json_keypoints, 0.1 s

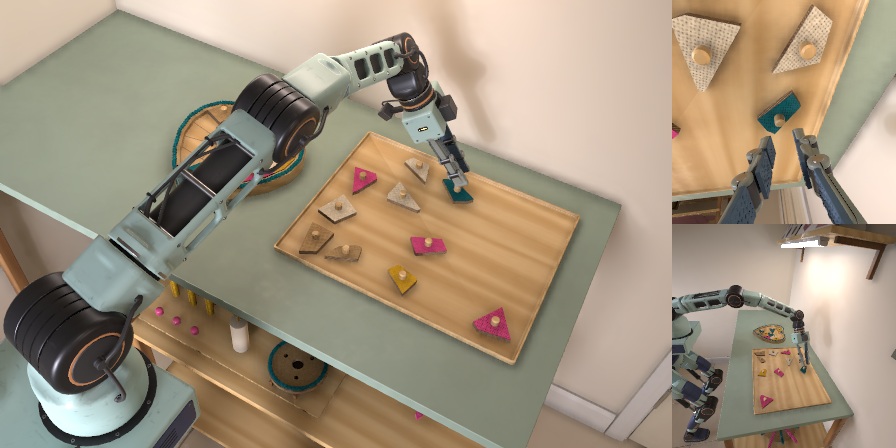R 758 -220 68, 17 -52 -84, 95 31 0, 26. Base. Camera -189 -450 974, 58 30 -75, 50 -87 4
{"arm": {"points": [737.4, -158.4, 169.1, 736.1, -227.5, 68.4, 779.6, -213.3, 68.4]}, "base": [0.0, 0.0, 0.000]}

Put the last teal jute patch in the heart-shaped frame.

{"arm": {"points": [738.2, -158.9, 163.1, 737.0, -227.9, 62.4, 780.4, -213.7, 62.5]}, "base": [0.0, -0.2, 0.000]}
